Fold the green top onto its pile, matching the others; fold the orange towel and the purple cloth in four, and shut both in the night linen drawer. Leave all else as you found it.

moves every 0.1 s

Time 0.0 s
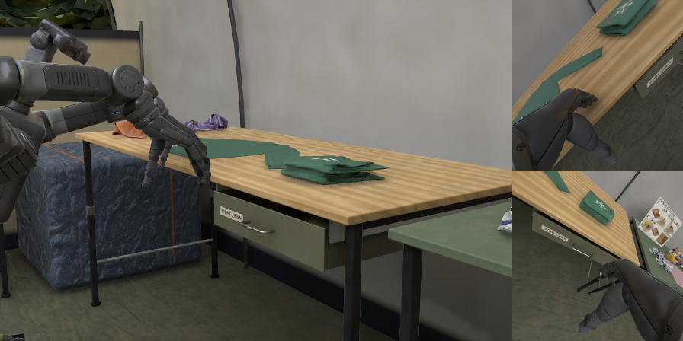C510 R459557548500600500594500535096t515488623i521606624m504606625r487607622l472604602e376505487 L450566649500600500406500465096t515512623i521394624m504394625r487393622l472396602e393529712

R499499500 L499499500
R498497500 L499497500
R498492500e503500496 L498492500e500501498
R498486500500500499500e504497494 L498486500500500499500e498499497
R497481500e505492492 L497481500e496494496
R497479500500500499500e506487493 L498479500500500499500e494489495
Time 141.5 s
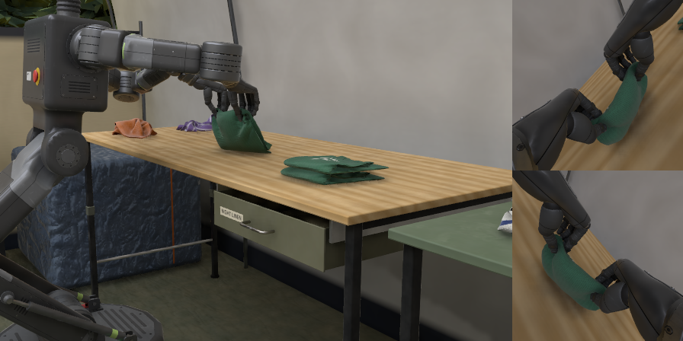C510 R490539712510598517550480584006t514539624i521560627m503558626r487553623l472552609e480497604 L472539737519598504404520480002t517465624i522447626m501449626r488455620l473451609e384517784

R499499499
hold
hold
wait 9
R501493502500501499500 L501494502500500499500
R504488504 L504488503500501498500
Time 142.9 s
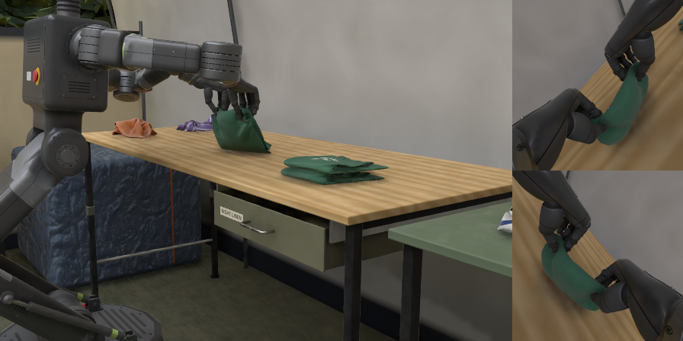C510 R490538712510598517550480584006t514539624i521560627m503558626r487553623l472552609e480497604 L472538737520598504404520480002t517465624i522447626m501449626r488455620l473451609e384517785

R505485505501501499500 L505485504501501498500
R505485504502501499500e501493502 L505486504501500498500
R504485504502501499500e501494502 L505486504
R504486504502501499500e502494503 L505485504500500498500
R504486504502501498500 L505486504500500498500
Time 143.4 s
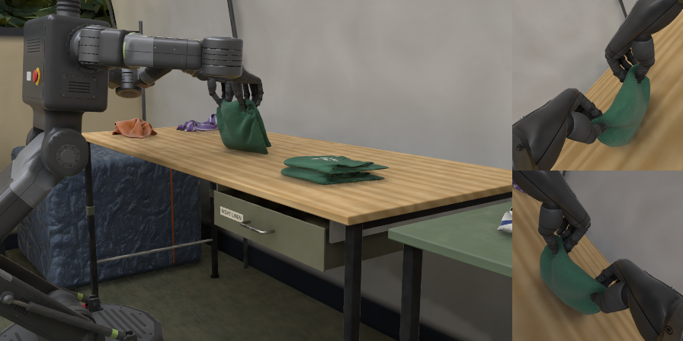C510 R493531714512597520551477583006t514539624i521560627m503558626r487553623l472552609e480494606 L476530739523597504405524480002t517465624i522447626m501449626r488455620l473451609e386514785

R505485504 L505487505501500498500
R505484505501502499500 L506485504501500498500
R504485505502502499500 L505485504500500498500
R504486504 L505486504500500498500e501491501
R504486504502501499500 L505486504501500498500
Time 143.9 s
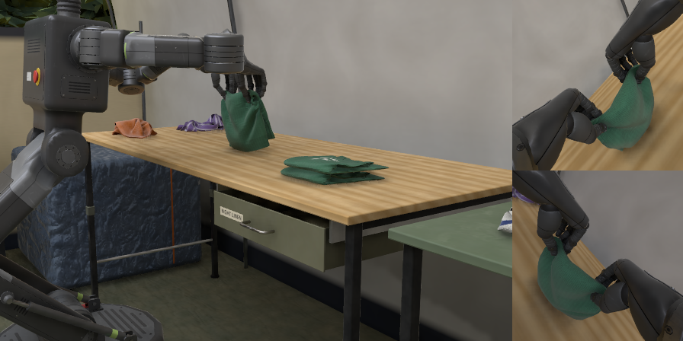C510 R497524717514596522553474581006t514539624i521560627m503558626r487553623l472552609e481491607 L479524741526596505406527481002t517465624i522447626m501449626r488456620l473451609e388510785

R503485504 L504485503501500498500
R502485503501501499500 L502485502500500498500
R502484502501501498500 L502484502500500498500
R502484502 L502484503500500498500
R502484502501500499500 L502484502
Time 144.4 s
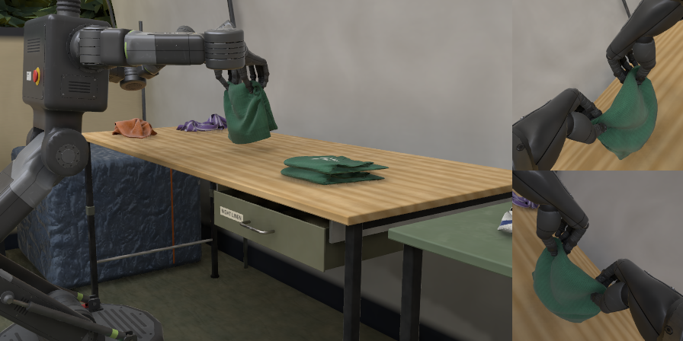C510 R498517718516596524553471580006t514539624i521560627m503558626r487553623l472552609e481489609 L481517743529596506406530481002t517465624i522447626m501449626r488456620l473451609e389507785

R502484502501500499500 L502484502500500498500
R502484502501500499500 L502484502
R502484502502501499500 L501484503501500498500
R501484502 L501484503
R501484502501501499500 L502485503
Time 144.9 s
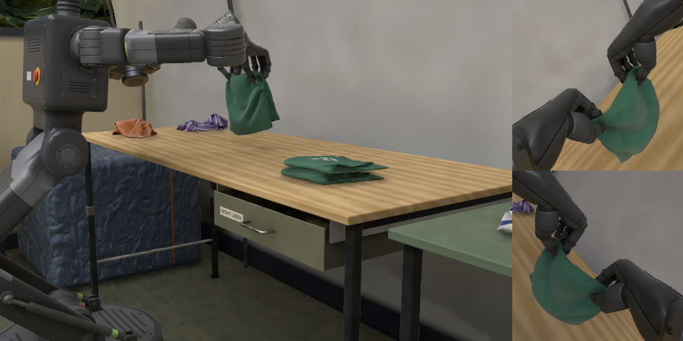C510 R500509719518595526553468579006t514539623i521560627m503558626r487553623l472552609e482486610 L483509744531595507407532481002t517465624i522447627m501449626r488456620l473451609e391503785

R502484503501500499500 L502484503500500499500
R502484503501500499500 L502484503500500498500
R502483502501500499500 L502484502
R501484502501501499500 L502485502500500498500
R500491501 L500490501
